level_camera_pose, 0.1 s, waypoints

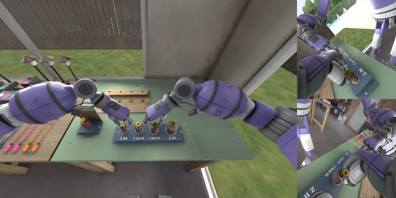R 32 431 228, 1 100 1, -97 1 -23, 26, tips 15 26 124, 24 67 125, 6 67 125, -10 41 59. L -125 431 227, 0 100 0, -98 0 22, 17, tips 16 -31 124, 24 -63 125, 6 -63 125, -10 -43 56. Base. Head 0 48. Camera 529, 0 74 67, 100 0 0
R508608307501600501403501477026t500500500i500500500m500500500r500500500 L469608307500600500402500522017t500500500i500500500m500500500r500500500 B500500500 E500500

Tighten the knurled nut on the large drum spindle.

R508608307500600501439501421026i500501500m501501501r500499506 L469608307500600500439500579002t499490497i499504499m500504499 E502499
